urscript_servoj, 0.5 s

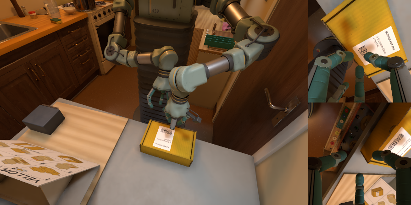R joints 46 0 -79 99 69 -129 130, 432 90 113, 41 0 -91, 91 1 41, 57, tips 0 -37 146, 31 18 147, -32 18 147. L joints 77 33 -97 86 -127 90 28, 536 187 139, 0 0 -100, 100 -2 0, 25, tips 0 19 146, 19 -11 146, -18 -11 146. Torso joints 485. Base. Camera 919 205 649, -67 -19 -72, -31 95 3
servoj([0.8095, -0.0050, -1.3868, 1.7359, 1.1988, -2.2528, 2.2626]) # right
rq_move(153) # right
set_thumb([0.000, -0.037, 0.146]) # right
set_index([0.031, 0.018, 0.147]) # right
set_middle([-0.032, 0.018, 0.147]) # right
servoj([1.3400, 0.5738, -1.6877, 1.5016, -2.2161, 1.5662, 0.4813]) # left
rq_move(209) # left
set_thumb([0.000, 0.019, 0.146]) # left
set_index([0.019, -0.011, 0.146]) # left
set_middle([-0.018, -0.011, 0.146]) # left
set_torso([0.485])
set_base([0.000, 0.000, 0.0000])

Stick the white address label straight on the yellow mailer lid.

servoj([0.8491, 0.1355, -1.3621, 1.9797, 1.4243, -2.4596, 2.4473]) # right
rq_move(154) # right
set_index([0.031, 0.019, 0.147]) # right
set_middle([-0.032, 0.019, 0.147]) # right
servoj([1.2853, 0.5095, -1.6885, 1.4503, -2.2443, 1.5263, 0.5225]) # left
rq_move(242) # left
set_thumb([0.000, 0.010, 0.145]) # left
set_index([0.009, -0.005, 0.143]) # left
set_middle([-0.008, -0.005, 0.144]) # left
set_base([0.000, 0.000, -0.0002])
